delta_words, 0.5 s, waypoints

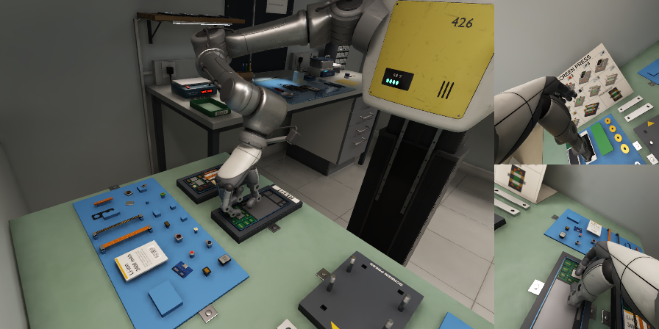R 23 403 490, 21 98 -4, -78 15 -61, 7, tips 17 34 122, 18 68 124, 7 47 80, -11 44 71. L 253 117 105, 0 100 0, 76 0 66, 104, tips 9 10 133, 25 -112 135, 7 -113 135, -11 -113 131. Base. Camera 1229, 4 50 87, 100 -7 0

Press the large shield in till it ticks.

R left 3 down 12 near 1 open 1t499500500i499502500m500501500r500500499 L right 0 B500500500
